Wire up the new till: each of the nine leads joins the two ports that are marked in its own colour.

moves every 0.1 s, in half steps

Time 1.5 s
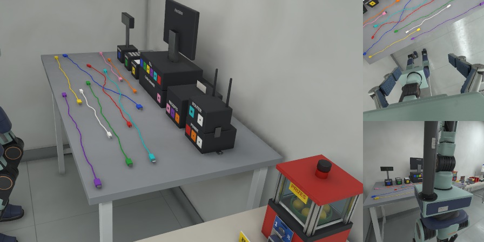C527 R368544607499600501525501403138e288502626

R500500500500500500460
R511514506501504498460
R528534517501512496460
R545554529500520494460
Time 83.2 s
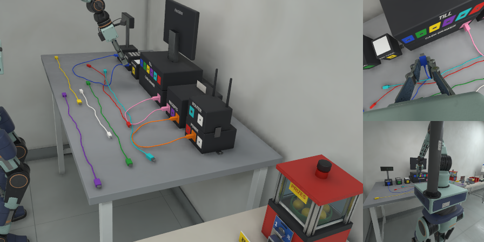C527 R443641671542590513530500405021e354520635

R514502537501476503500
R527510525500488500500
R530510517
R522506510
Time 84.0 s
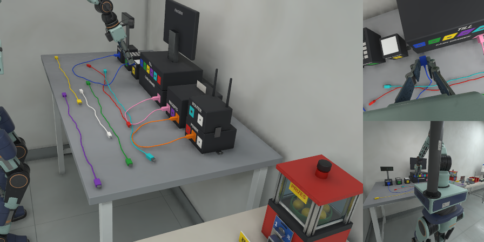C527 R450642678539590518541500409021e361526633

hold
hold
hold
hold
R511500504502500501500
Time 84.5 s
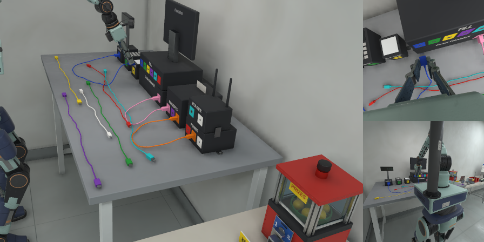C527 R450642678539590518541500409021e361526633

R522498510502498501500
R526500511502498501500
R522502510
R519500507
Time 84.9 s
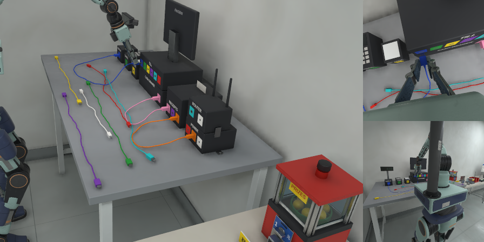C527 R455643680538590519542502409021e364529632

R515500505501500498500e510512495
R515500505e510510497
R514500507501500498500
hold
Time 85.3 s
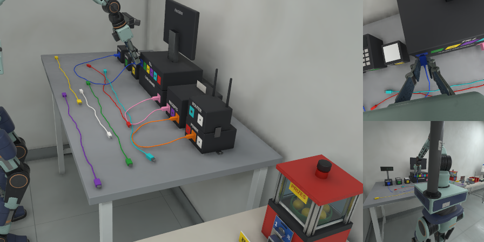C527 R457642681538590519542501409021e366531632

R511500504
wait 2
R519500507501500496500
R526500511502500494500
R524500511503500492500
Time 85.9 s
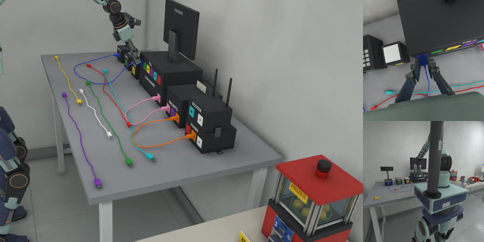C527 R458643682539590519542501409021e367532633

R517500506505500493500
R508500503503500497500
R499498497500500500500
R496498499
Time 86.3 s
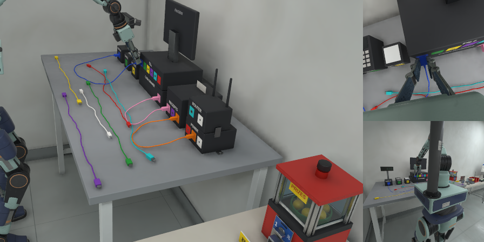C527 R458643681539590520542502409021e366531632

hold
hold
R496498499499500502511
hold
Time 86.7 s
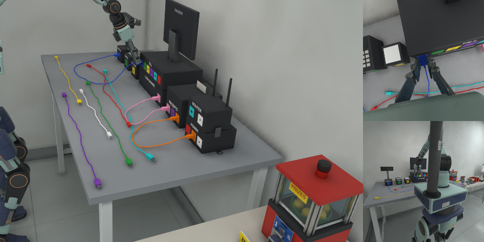C527 R458643682539590520542502409021e366531632

hold
hold
R500502500
hold
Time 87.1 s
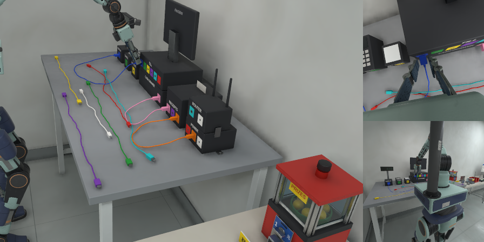C527 R458642681538590519542502409032e366531632

R495488496
R486466493500502500500
R476458489500510500500
R471470487500522500500
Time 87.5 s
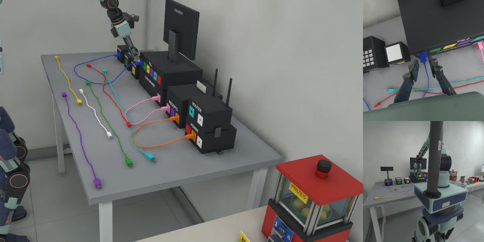C527 R455637680539590518539502408032e362527632

R468486488500530500500
R472496490500536500500
R474502490500536500500
R474504490497536501500
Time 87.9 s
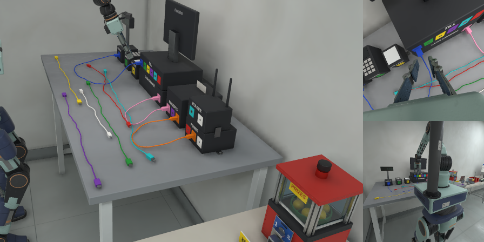C527 R448635677543590508515502401032e354521641

R474504489497538501500
R474506490500538500500
R476510491500536500500
R474512490500536500500
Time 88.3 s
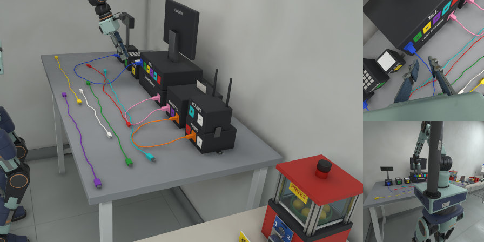C527 R443637675543590495486501401032e349519651

R474514490500536500500
R474518490499536502500
R474522490497538501500e497510533
R474522490498538499500e497512531
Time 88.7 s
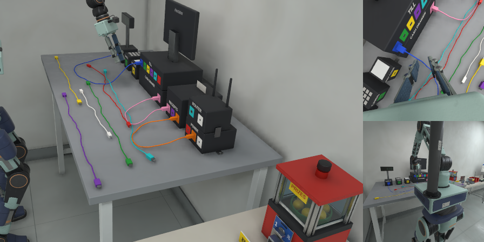C527 R437640672540590483459501409032e347521659

R472522490500536500500e497512533
R473522488500536500500e499514532
R474522489500536500500
R474520490499536502500
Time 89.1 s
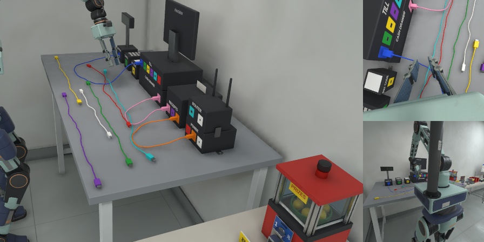C527 R431645670534590472435501424032e346523666

R474520490499538502500
R474522490500538500500
R474522490500534500500
R476518491500532500500
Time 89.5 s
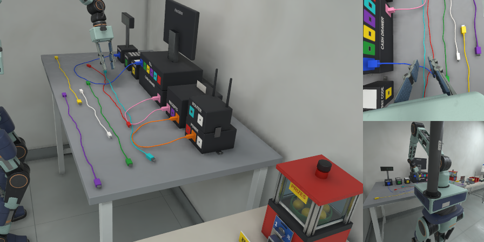C527 R425650668524590464417500444032e347527671

R479514492500528500500
R487512495500520500500
R492506497500510500500
R496502499499504502500
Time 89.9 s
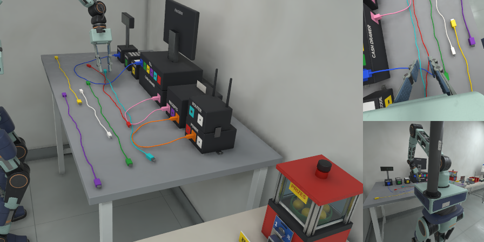C527 R422652667519590461409500458032e348529673

R498500499
R500500500500500500500
hold
R500500500
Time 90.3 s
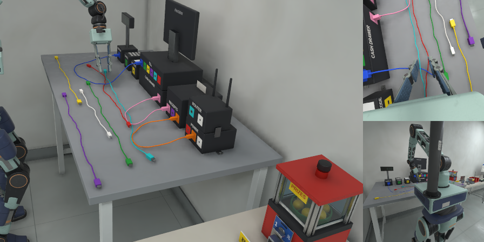C527 R421652667518590460409500459032e348529673

B500499500
B500497500
B500494500
B500490500
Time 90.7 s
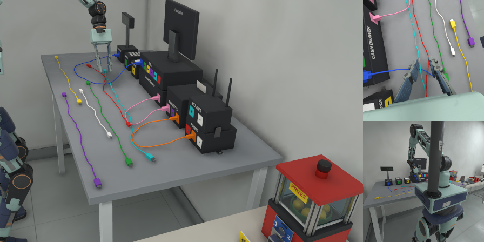C527 R422652665518590460409500459032e348529672

B500487500
B500484500
B500481500
B500479500
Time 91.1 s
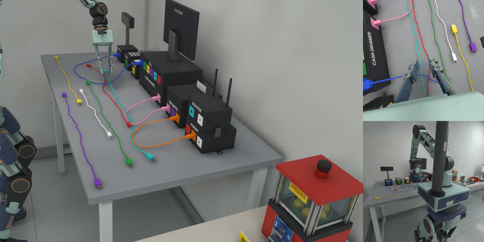C527 R425652659518590460409500459032e351529666

B500476500
B500474500
B500471500
B500469500
